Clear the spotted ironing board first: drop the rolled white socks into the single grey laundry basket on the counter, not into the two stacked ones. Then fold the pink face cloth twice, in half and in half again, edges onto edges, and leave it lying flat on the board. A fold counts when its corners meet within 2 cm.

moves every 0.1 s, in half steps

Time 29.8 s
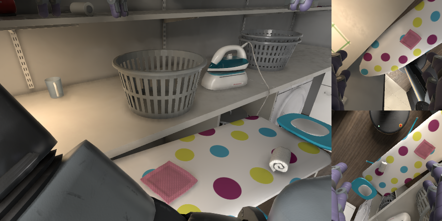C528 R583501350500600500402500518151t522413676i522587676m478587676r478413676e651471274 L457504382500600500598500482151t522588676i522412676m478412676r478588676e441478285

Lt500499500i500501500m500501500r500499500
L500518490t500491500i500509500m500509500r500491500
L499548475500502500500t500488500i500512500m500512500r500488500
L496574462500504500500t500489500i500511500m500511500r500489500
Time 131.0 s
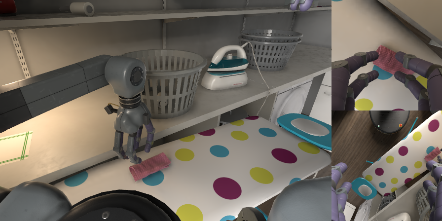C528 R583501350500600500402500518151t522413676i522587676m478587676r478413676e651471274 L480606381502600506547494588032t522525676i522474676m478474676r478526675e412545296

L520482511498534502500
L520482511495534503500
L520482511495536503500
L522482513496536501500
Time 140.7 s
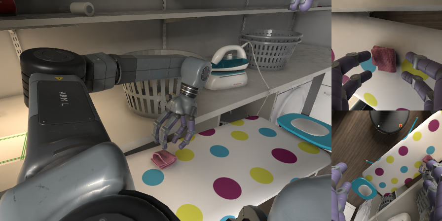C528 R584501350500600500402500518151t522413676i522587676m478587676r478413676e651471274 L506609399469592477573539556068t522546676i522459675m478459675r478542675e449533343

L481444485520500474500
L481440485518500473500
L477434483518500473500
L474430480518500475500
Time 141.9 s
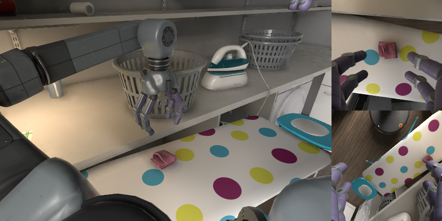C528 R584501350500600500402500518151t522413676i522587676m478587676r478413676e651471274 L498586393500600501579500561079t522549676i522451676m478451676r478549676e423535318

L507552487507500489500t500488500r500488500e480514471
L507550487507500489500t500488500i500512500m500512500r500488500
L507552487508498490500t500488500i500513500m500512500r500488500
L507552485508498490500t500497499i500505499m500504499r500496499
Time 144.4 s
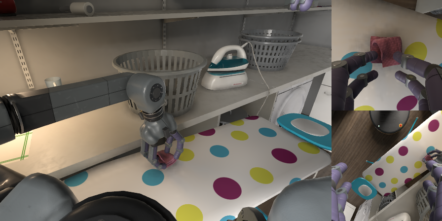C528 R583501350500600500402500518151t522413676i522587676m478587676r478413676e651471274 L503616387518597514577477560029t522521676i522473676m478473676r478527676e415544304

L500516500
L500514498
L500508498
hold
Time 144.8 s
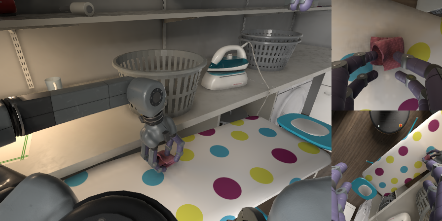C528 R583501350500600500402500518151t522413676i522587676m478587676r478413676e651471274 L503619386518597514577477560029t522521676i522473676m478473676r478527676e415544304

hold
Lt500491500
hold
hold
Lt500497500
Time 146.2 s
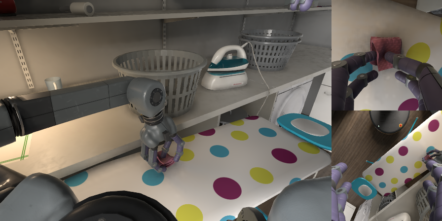C528 R583501350500600500402500518151t522413676i522587676m478587676r478413676e651471274 L503619387518597514577477560012t522504673i522473676m478473676r478527676e415544304

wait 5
Lt500495497
hold
hold
hold
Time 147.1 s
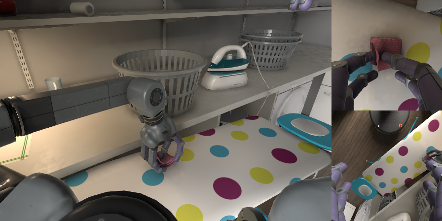C528 R583501350500600500402500518151t522413676i522587676m478587676r478413676e651471274 L503619387518597514577477560007t522499670i522473676m478473676r478527676e415544304

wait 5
L500498500
L500494500
L498490500
L498488498
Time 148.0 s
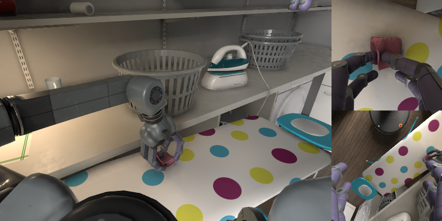C528 R583501350500600500402500518151t522413676i522587676m478587676r478413676e651471274 L502617386518597514577477560007t522499670i522473676m478473676r478527676e415544304

L495486495
L493486494
L490482492
L488476491
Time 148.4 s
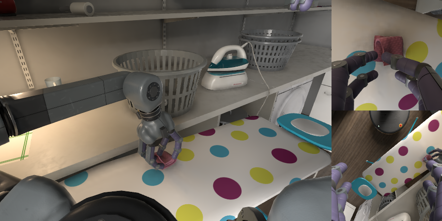C528 R583501350500600500402500518151t522413676i522587676m478587676r478413676e651471274 L501614385518597514577477560007t522499670i522473676m478473676r478527676e414545301

L488464491
L490452492
L492436492
L495428495
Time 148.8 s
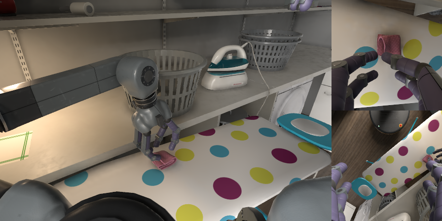C528 R583501350500600500402500518151t522413676i522587676m478587676r478413676e651471274 L498602383518597514577477559007t522499670i522473676m478473676r478527676e412544298

L498452500
hold
hold
L500502500
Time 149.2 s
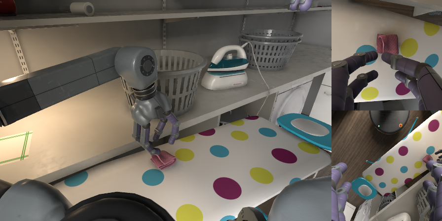C528 R583501350500600500402500518151t522413676i522587676m478587676r478413676e651471274 L498598383518597514577477560007t522499670i522473676m478473676r478527676e413544298

Lr500494501
Lr500493500
Lr500492499
Lr500491498
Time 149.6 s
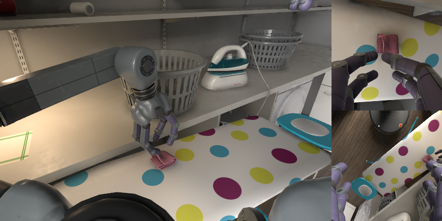C528 R583501350500600500402500518151t522413676i522587676m478587676r478413676e651471274 L498598383518597514577477560007t522499670i522473676m478473676r478521676e412544298

Lr500491498
Lr500492498
Lr500492498
Lr500492498
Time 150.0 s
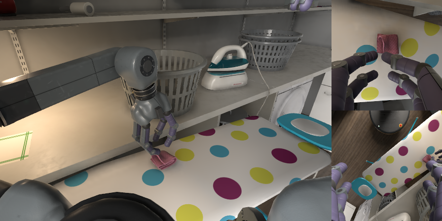C528 R583501350500600500402500518151t522413676i522587676m478587676r478413676e651471274 L498598383518597514577477560007t522499670i522473676m478473676r478511673e412544298

Lr500492498
Lr500493498
Lr500496499
hold
hold
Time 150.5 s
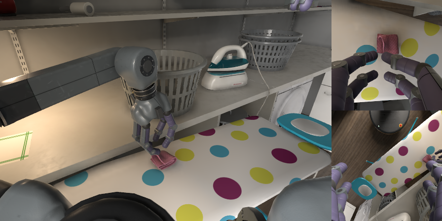C528 R583501350500600500402500518151t522413676i522587676m478587676r478413676e651471274 L498598383518597514577477560006t522498670i522473676m478473676r478504671e412544298

L498502502500488500500
L495504505498476500500
L495506505498470500500
L495506505500468502500
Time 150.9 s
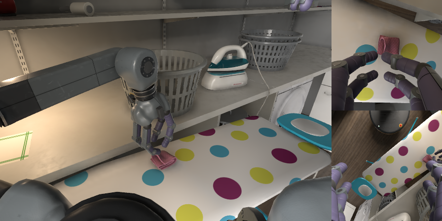C528 R583501350500600500402500518151t522413676i522587676m478587676r478413676e651471274 L497599384516597516567478571006t522498670i522473676m478473676r478503671e413544298

L493506505500468502500
L492506507498466500500
L492508507498466500500
L492508507500466502500
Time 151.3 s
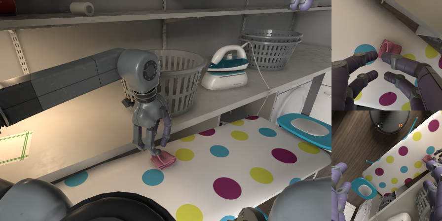C528 R583501350500600500402500518151t522413676i522587676m478587676r478413676e651471274 L495600385511598518547479586006t522498670i522473676m478473676r478503671e413544299

L494506507500468502500
L495504505500468500500
L492506507500466500500
L492508507498466502500
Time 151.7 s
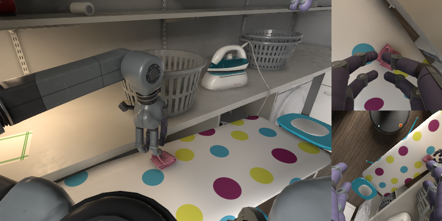C528 R584501350500600500402500518151t522413676i522587676m478587676r478413676e651471274 L494602387506598520524479595006t522498670i522473676m478473676r478503671e413543301

L492510507498466502500e506490512
L494510507500466500500
L494512507500468500500
L495516505500468502500
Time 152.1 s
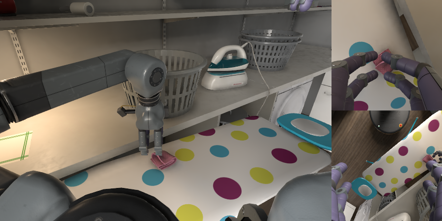C528 R583501350500600500402500518151t522413676i522587676m478587676r478413676e651471274 L492604389500598520499480598006t522498670i522473676m478473676r478503671e414542303

L495524505500472502500
L495532505498478500500
L495538503500486500500
L500536500
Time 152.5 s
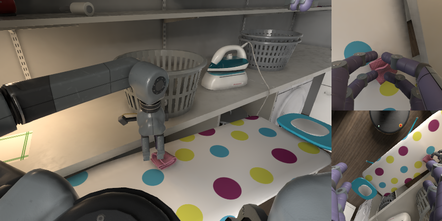C528 R583501350500600500402500518151t522413676i522587676m478587676r478413676e651471274 L491611390496598519482481596006t522498670i522473676m478473676r478503671e415543305

L500522498500500500500
L500506500
L500500500
hold
hold
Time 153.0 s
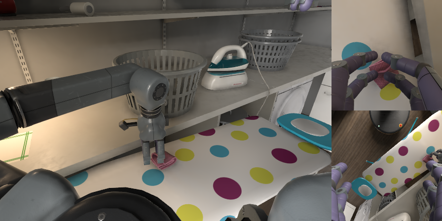C528 R583501350500600500402500518151t522413676i522587676m478587676r478413676e651471274 L491614389496598519482481596006t522498670i522473676m478473676r478503671e415543305

L500506500
L500514500
L500516500
L500516498
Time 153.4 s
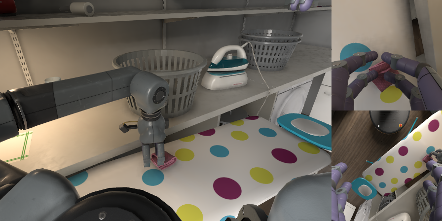C528 R583501350500600500402500518151t522413676i522587676m478587676r478413676e651471274 L491616390496598519482481596006t522498670i522473676m478473676r478503671e415543306

L500516498
L500514500
L500508500
L500504500
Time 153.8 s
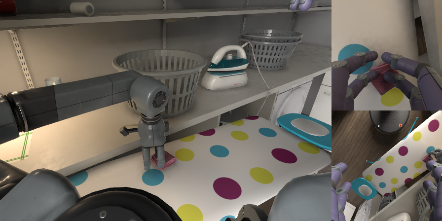C528 R583501350500600500402500518151t522413676i522587676m478587676r478413676e651471274 L491619389497598519482481596006t522498670i522473676m478473676r478503671e415544306

hold
hold
Lr500511504
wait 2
Lr500508502
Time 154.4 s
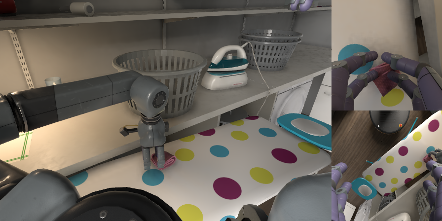C528 R583501350500600500402500518151t522413676i522587676m478587676r478413676e651471274 L491619389497598519482481596006t522498670i522473676m478473676r478512675e415544306

hold
hold
hold
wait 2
L500496500
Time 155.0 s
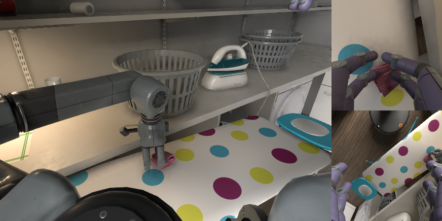C528 R583501350500600500402500518151t522413676i522587676m478587676r478413676e651471274 L491619389497598519482481596006t522498670i522473676m478473676r478517675e415544306

L500492500
L500490500
L500488500
L498486498
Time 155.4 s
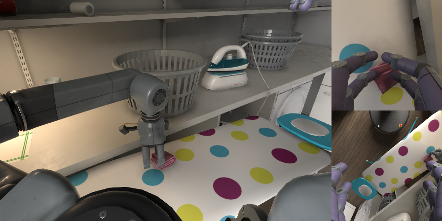C528 R583501350500600500402500518151t522413676i522587676m478587676r478413676e651471274 L491617389496598519482481596006t522498670i522473676m478473676r478517676e415544305

L495484495
L493480494
L492476492
L490466492
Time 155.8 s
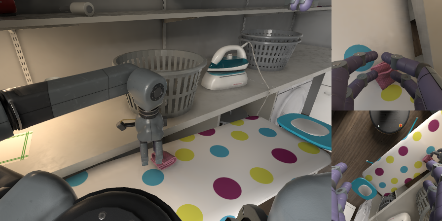C528 R583501350500600500402500518151t522413676i522587676m478587676r478413676e651471274 L489613388497598519482481596006t522499670i522473676m478473676r478517676e414544303

L488456491
L486446489
L486446489
L491466494
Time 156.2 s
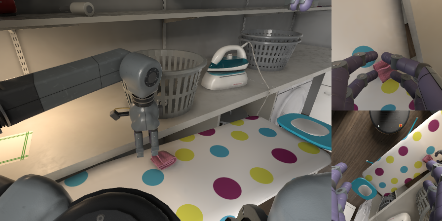C528 R583501350500600500402500518151t522413676i522587676m478587676r478413676e651471274 L486602386497598519482481596006t522499670i522473676m478473676r478517676e413543299

hold
L500500500
hold
L502500498500502500500t500521506i500506500m500506500r500504500
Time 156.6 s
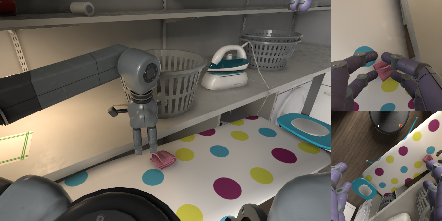C528 R583501350500600500402500518151t522413676i522587676m478587676r478413676e651471274 L486601386497598519482481596006t522499670i522473676m478473676r478517676e413543299

L508502500498512502500t500531506i500497500m500498500r500512500
L515502499496524501500t500536505i500488500m500489500r500520500
L518504500496532501500t500531501i500478500m500478500r500526500
L520506500495534503500t500526500i500476500m500476500r500526500
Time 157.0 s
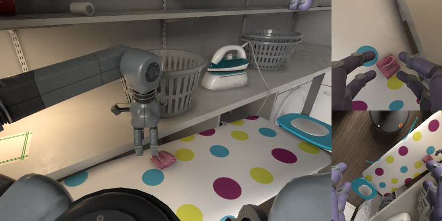C528 R583501350500600500402500518151t522413676i522587676m478587676r478413676e651471274 L489601385499599517498483599053t522536676i522464676m478465676r478535676e413543301

L521506498493536503500
L521504498493536503500
L520504500495536503500m500496500
L520506500496536501500r500501500
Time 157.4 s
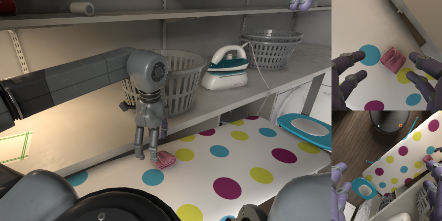C528 R583501350500600500402500518151t522413676i522587676m478587676r478413676e651471274 L493602385500599512525488596085t522552676i522448676m478448676r478552676e415542305

L521506499494534501500
L521504499493534503500
L520504500495534503500
L520506500496534501500
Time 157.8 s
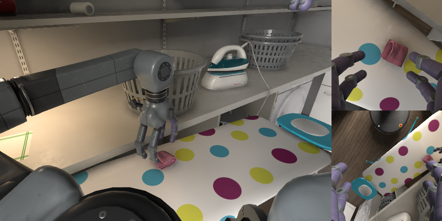C528 R583501350500600500402500518151t522413676i522587676m478587676r478413676e651471274 L498604385501600508550493586086t522552676i522448676m478448676r478552676e417542310

L523506499496536501500
L521506499495536503500
L520508500495534503500e515492524
L520512500493534503500e513494523
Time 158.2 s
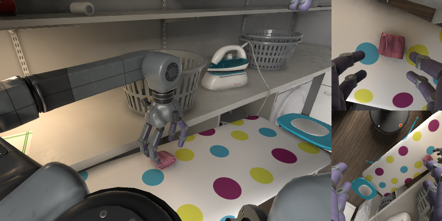C528 R583501350500600500402500518151t522413676i522587676m478587676r478413676e651471274 L502605385501600503572497570086t522552676i522448676m478448676r478552676e420541315

L519522498496530501500e516498522
L515534499496524501500
L508540500498514500500
L502540498
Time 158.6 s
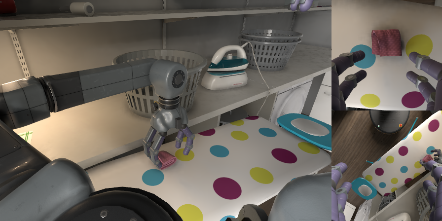C528 R584501350500600500402500518151t522413676i522587676m478587676r478413676e651471274 L506612385500600500583500555086t522553676i522448676m478448676r478552676e423542319

L500524498
L500506500
hold
hold
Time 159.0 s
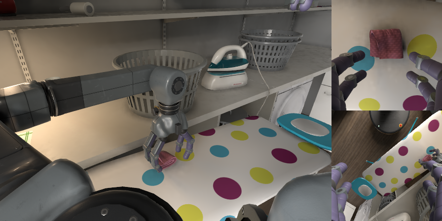C528 R583501350500600500402500518151t522413676i522587676m478587676r478413676e651471274 L506615385501600500583500555086t522553676i522448676m478448676r478552676e422543319

L500510500
L500520500
L500522500
L500520500
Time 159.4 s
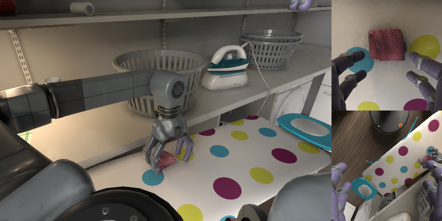C528 R583501350500600500402500518151t522413676i522587676m478587676r478413676e651471274 L506619385500600500583500555086t522553676i522448676m478448676r478552676e423543319

L498516498
L498512498
L498506498
hold
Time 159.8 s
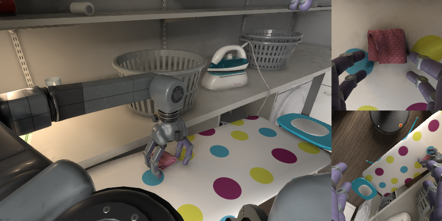C528 R583501350500600500402500518151t522413676i522587676m478587676r478413676e651471274 L505621384501600500583500555086t522553676i522448676m478448676r478552676e422544319

hold
hold
Li500510500
hold
Li500510500
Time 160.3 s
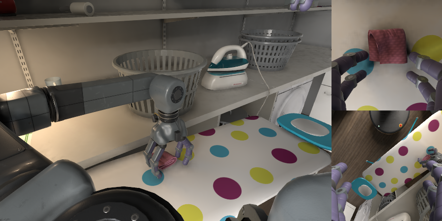C528 R583501350500600500402500518151t522413676i522587676m478587676r478413676e651471274 L505621384501600500583500555078t522553676i522455676m478448676r478552676e422544319

Li500507500
hold
hold
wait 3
Lt500492500
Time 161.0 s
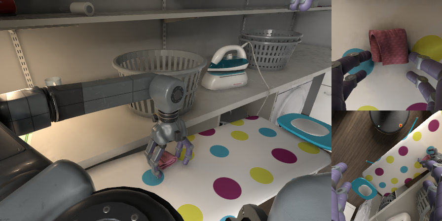C528 R583501350500600500402500518151t522413676i522587676m478587676r478413676e651471274 L505621384501600500583500555073t522553676i522460676m478448676r478552676e422544319

L500500500
hold
hold
hold
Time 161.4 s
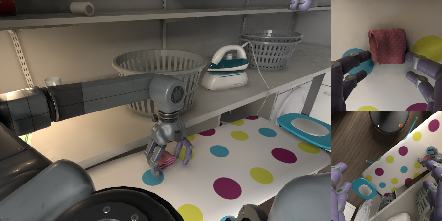C528 R583501350500600500402500518151t522413676i522587676m478587676r478413676e651471274 L505621384501600500583500555065t522545676i522460676m478448676r478552676e422544319

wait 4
Li500490500
hold
Li500490500
hold
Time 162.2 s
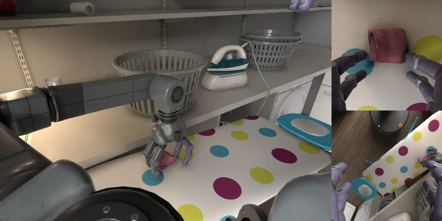C528 R583501350500600500402500518151t522413676i522587676m478587676r478413676e651471274 L505621384501600500583500555075t522545676i522451676m478448676r478552676e422544319

hold
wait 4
L500496500
L500492500
L500488500
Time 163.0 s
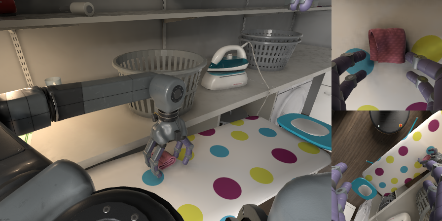C528 R583501350500600500402500518151t522413676i522587676m478587676r478413676e651471274 L505620384501600500583499555076t522545676i522450676m478448676r478552676e422544319

L500488498
L498488498
L498488498
L498486500
